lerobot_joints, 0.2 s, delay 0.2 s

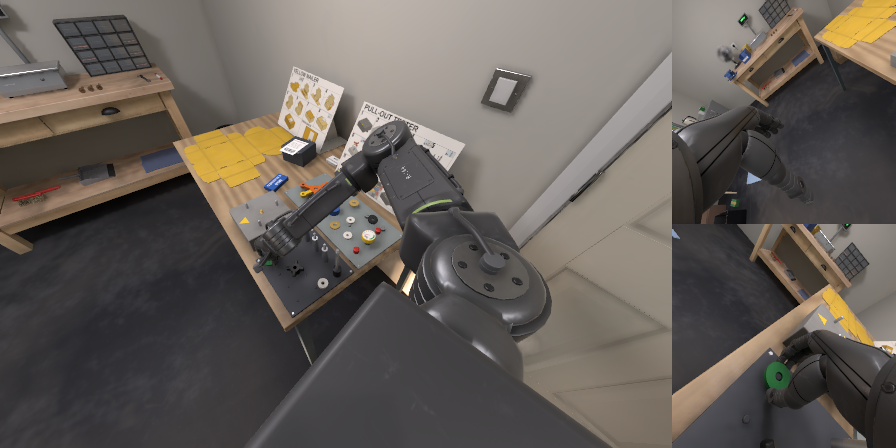R joints 86 50 -122 112 27 -53 95, 500 -199 18, 0 0 -100, 100 0 0, 34, tips 13 15 104, 20 62 105, 5 62 105, -9 34 54, -18 33 49. L joints 136 54 -119 118 84 -68 64, 501 202 342, 0 0 -100, -100 0 0, 81, tips 13 10 103, 18 -89 104, 3 -90 105, -11 -90 102, -24 -88 86. Torso joints 733. Base. Head -48 49. Camera 106 -58 593, 44 -49 -75, -74 -67 0
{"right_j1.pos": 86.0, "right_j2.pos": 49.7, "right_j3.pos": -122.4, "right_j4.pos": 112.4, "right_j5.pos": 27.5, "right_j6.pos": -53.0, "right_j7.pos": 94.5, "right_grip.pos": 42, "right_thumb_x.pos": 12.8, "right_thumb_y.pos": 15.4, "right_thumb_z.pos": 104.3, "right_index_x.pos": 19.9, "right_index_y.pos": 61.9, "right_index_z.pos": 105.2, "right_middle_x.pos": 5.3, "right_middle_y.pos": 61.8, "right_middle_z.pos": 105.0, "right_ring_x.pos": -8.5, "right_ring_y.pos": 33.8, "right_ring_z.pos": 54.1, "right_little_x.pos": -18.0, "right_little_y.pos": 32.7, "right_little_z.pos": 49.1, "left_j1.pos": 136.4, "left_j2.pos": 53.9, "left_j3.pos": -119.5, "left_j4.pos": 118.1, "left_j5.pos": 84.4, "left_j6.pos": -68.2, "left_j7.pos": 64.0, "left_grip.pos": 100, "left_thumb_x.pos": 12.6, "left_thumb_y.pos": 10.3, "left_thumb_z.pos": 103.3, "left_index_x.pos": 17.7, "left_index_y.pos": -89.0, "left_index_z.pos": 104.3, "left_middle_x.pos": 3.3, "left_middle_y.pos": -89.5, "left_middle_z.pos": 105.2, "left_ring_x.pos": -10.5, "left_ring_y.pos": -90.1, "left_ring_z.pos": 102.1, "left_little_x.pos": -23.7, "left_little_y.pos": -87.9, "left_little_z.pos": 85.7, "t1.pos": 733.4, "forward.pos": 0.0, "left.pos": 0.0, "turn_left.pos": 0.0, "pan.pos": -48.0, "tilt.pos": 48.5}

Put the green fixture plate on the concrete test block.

{"right_j1.pos": 87.4, "right_j2.pos": 50.5, "right_j3.pos": -122.3, "right_j4.pos": 113.6, "right_j5.pos": 28.9, "right_j6.pos": -53.5, "right_j7.pos": 93.5, "right_grip.pos": 22, "right_thumb_x.pos": 13.8, "right_thumb_y.pos": 33.3, "right_thumb_z.pos": 100.7, "right_index_x.pos": 18.9, "right_index_y.pos": 51.9, "right_index_z.pos": 103.2, "right_middle_x.pos": 5.3, "right_middle_y.pos": 51.8, "right_middle_z.pos": 102.0, "right_ring_x.pos": -8.5, "right_ring_y.pos": 33.8, "right_ring_z.pos": 50.7, "right_little_x.pos": -17.0, "right_little_y.pos": 32.7, "right_little_z.pos": 47.2, "left_j1.pos": 136.4, "left_j2.pos": 54.0, "left_j3.pos": -119.5, "left_j4.pos": 118.2, "left_j5.pos": 84.4, "left_j6.pos": -68.2, "left_j7.pos": 64.0, "left_grip.pos": 100, "left_thumb_x.pos": 12.6, "left_thumb_y.pos": 10.3, "left_thumb_z.pos": 103.3, "left_index_x.pos": 17.7, "left_index_y.pos": -89.0, "left_index_z.pos": 104.3, "left_middle_x.pos": 3.3, "left_middle_y.pos": -89.5, "left_middle_z.pos": 105.2, "left_ring_x.pos": -10.5, "left_ring_y.pos": -90.1, "left_ring_z.pos": 102.1, "left_little_x.pos": -23.7, "left_little_y.pos": -87.9, "left_little_z.pos": 85.7, "t1.pos": 733.5, "forward.pos": 0.0, "left.pos": -0.2, "turn_left.pos": 0.0, "pan.pos": -48.0, "tilt.pos": 48.5}
